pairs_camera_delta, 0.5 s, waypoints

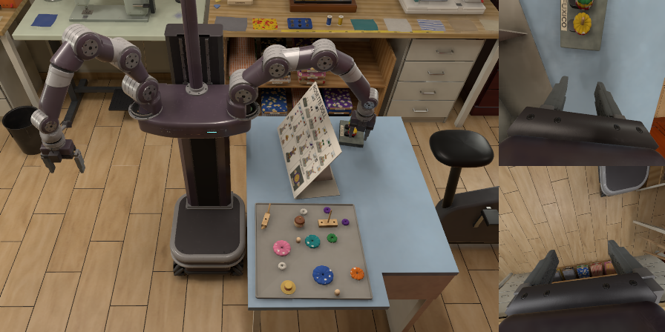R -641 8 1483, -2 66 75, 100 0 2, 94. L 458 -130 1774, 3 56 83, 96 20 -17, 51. Base. Camera 1374, 1 -66 -75

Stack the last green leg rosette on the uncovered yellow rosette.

R: position x=+0 y=+0 z=+0 rotation rx=+0.0 ry=+0.1 rz=-0.1 | L: position x=-13 y=+82 z=-129 rotation rx=-4.1 ry=+3.9 rz=+1.7 grip=+3 | base forward=+0 left=+0 turn_left=+0.0
